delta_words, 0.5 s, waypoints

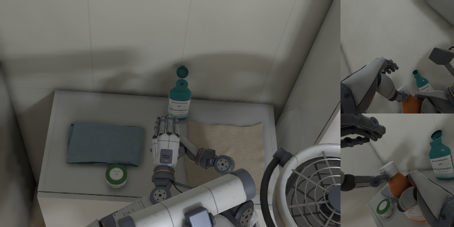R 70 1497 833, -92 33 -21, -28 -17 95, 9, tips 17 25 123, 24 51 124, 5 48 122, -12 51 120, -27 54 109. L 113 1375 834, 6 50 86, -2 86 -50, 76, tips 16 1 124, 21 -89 126, 4 -90 125, -12 -90 122, -28 -91 108. Camera 1625, 7 83 55, 100 -8 0

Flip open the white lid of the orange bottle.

R down 1 near 1 tipaway 1 close 9t497530490i496486494m499498499r500496498l502495498 L left 4 up 24 away 12 tipaway 0 close 11t497486500i500500500m500501500r500500500l500500500
